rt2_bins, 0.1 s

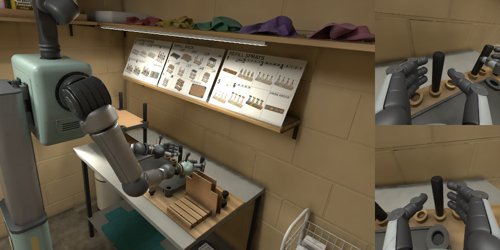R 705 -144 896, 98 -1 -18, -1 -100 0, 40, tips 0 -30 145, 23 28 147, 0 28 147, -23 28 147. L 706 46 896, 89 -43 -17, -44 -90 0, 41, tips 0 30 144, 23 -28 146, 0 -28 146, -23 -28 147. Base. Camera -224 -961 1619, 66 66 -37, 72 -69 6

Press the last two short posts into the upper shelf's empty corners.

0 133 129 127 128 128 128 174 128 128 128 128 128 128 128 128 128 128 128 128 132 126 128 128 128 128 172 128 128 128 128 128 128 128 128 128 128 128 128 128 128 128
